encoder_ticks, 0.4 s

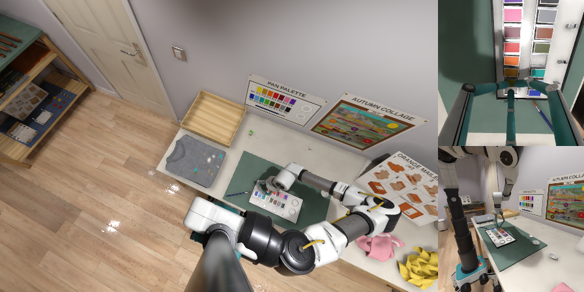R joints 72 52 -119 113 -119 49 102, 309 -160 842, 0 14 -99, -87 50 7, 11, tips 0 -11 200, 12 7 200, -10 5 200. Torso joints 540. Base. Camera 25 13 2039, 33 15 -93, 40 -92 0
2872,2639,691,3338,696,2610,3213,11,0,-11,200,12,7,200,-10,5,200,540,0,0,2048

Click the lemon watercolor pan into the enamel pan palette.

2854,2630,692,3315,689,2595,3209,0,0,-5,198,3,2,196,-1,1,197,539,0,0,2048
